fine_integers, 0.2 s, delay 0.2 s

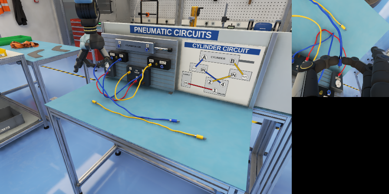R 683 -25 970, 5 2 -100, -39 92 0, 5, tips 0 -16 156, 30 100 175, 0 13 158, -30 102 174. Base. Camera -16 -624 1268, 80 36 -48, 41 -91 -1
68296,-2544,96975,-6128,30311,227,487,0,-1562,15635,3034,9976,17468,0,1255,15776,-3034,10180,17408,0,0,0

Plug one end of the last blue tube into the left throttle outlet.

76440,1714,97602,340,30897,58,0,0,639,14117,3034,9945,17485,0,-2086,13243,-3034,10778,16978,4,0,-1
